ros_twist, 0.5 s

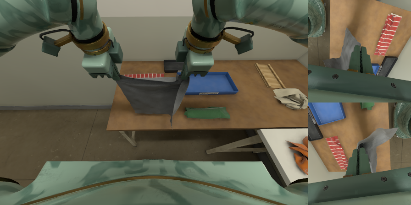R 396 -100 309, 24 -1 -97, -97 -1 -24, 3. L 393 126 307, 24 1 -97, 97 1 24, 2. Base. Head 0 58. Camera 140 0 546, 53 0 -85, 0 -100 0

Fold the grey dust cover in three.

right_twist: {linear: {x: -0.013, y: 0.041, z: -0.075}, angular: {x: 0.00, y: 0.25, z: 0.01}}
right_gripper: {position: 0.003}
left_twist: {linear: {x: -0.012, y: 0.042, z: -0.073}, angular: {x: 0.00, y: 0.26, z: 0.00}}
left_gripper: {position: 0.001}
cmd_vel: {linear: {x: 0.000, y: 0.000}, angular: {z: 0.000}}
head: {pan: 0.00, tilt: 0.00}
